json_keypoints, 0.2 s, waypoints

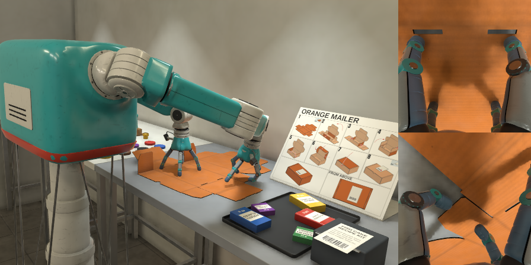R 552 -240 16, 0 21 -98, -1 98 21, 46, tips 0 -30 111, 96 0 108, 0 30 111, -96 0 109. L 452 -9 12, 1 0 -100, 70 71 1, 126, tips 0 73 123, 74 0 123, 0 -74 122, -73 0 123. Base. Camera -454 -991 448, 70 68 -21, 71 -71 4
{"right": {"points": [551.6, -265.7, 133.0, 552.5, -272.9, 8.7, 551.7, -208.1, 22.6], "thumb": [0.0, -30.1, 111.4], "index": [96.3, 0.0, 108.2], "middle": [0.0, 29.6, 111.1], "ring": [-95.8, 0.0, 108.7]}, "left": {"points": [451.2, -9.8, 132.1, 503.3, 42.6, 12.7, 400.7, -61.3, 11.6], "thumb": [0.0, 73.1, 123.1], "index": [74.0, 0.0, 122.9], "middle": [0.0, -73.9, 122.2], "ring": [-72.8, 0.0, 123.0]}, "base": [0.0, 0.0, 0.000]}

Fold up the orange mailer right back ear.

{"right": {"points": [552.3, -265.6, 118.4, 553.1, -272.9, -5.9, 552.8, -207.8, 8.1], "thumb": [0.0, -30.6, 111.7], "index": [96.2, 0.0, 108.0], "middle": [0.0, 29.9, 110.7], "ring": [-95.5, 0.0, 109.5]}, "left": {"points": [451.2, -9.9, 120.9, 503.0, 43.3, 1.6, 400.5, -60.7, 0.2], "thumb": [0.0, 72.6, 123.4], "index": [71.7, 0.0, 123.8], "middle": [0.0, -71.2, 123.8], "ring": [-72.5, 0.0, 123.4]}}
